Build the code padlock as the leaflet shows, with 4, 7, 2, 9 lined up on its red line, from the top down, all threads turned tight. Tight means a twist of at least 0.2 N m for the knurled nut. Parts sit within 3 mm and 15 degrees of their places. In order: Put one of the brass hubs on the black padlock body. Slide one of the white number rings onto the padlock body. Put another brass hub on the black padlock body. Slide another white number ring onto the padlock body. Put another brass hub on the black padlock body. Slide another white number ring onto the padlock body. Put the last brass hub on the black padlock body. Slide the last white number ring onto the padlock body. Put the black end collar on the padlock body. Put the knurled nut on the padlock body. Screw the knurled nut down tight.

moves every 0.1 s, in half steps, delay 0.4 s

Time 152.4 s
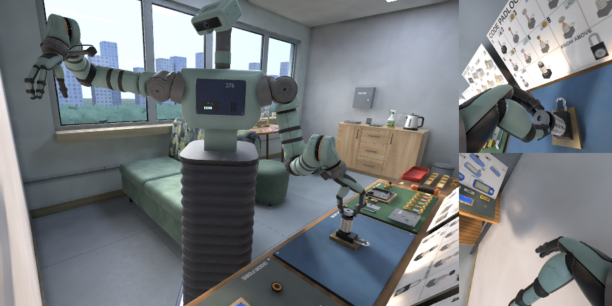C515 R380502408500600500497500400080t513490603i518589604m503590605e355484496 L588577404501600500403500524021t513480605i521447606m506446605e572565477

L500498502500610502500
L500498502500610502500t499487497e566398515
L502498502499610504500e552404493
L504498501499610504500e537422472
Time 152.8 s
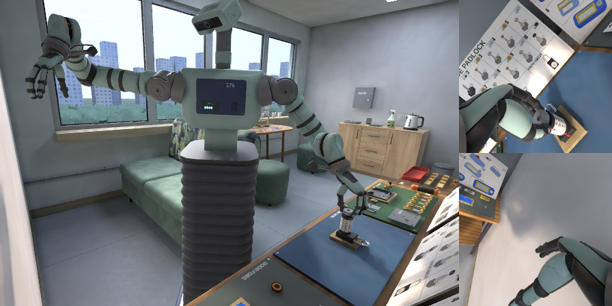C515 R380502409500600500497500400080t513490603i518589604m503590605e355484496 L588577404501600501445500584020t514479604i520447606m505447605e604546491

L506498499500608502500
L504498499500606502500e501498447
L502496500499608504500
L502496500499610504500
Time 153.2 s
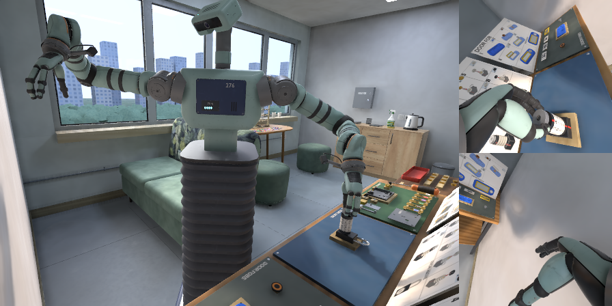C515 R380502409500600500497500400080t513490603i518589604m503590605e355484496 L588578404501600501526499597020t513479604i521447606m505447605e619524494

L502498498500610502500
L500498498500600500500
L500496498500582500500
L502496500500556500500
